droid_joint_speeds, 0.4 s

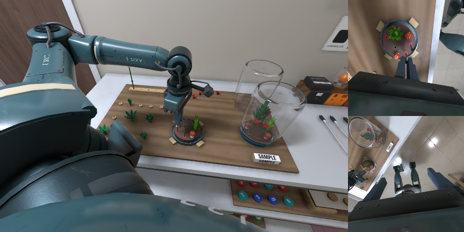R joints 154 13 -126 73 -28 100 -136, 408 -85 1274, 0 0 -100, 0 -100 0, 110. L joints 110 77 -114 126 -89 84 -21, 348 317 921, 0 0 -100, -94 -35 0, 6. Torso joints 365. Base. Head 47 44. Camera 86 60 1296, 49 52 -70, 73 -69 0

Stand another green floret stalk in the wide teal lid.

[0.00, 0.00, 0.00, 0.00, 0.00, 0.00, 0.00, 0.00, -0.06, -0.01, -0.03, 0.00, -0.06, -0.06, 0.01, 0.93, 0.000, 0.000, 0.000, 0.000, 0.00, 0.00]
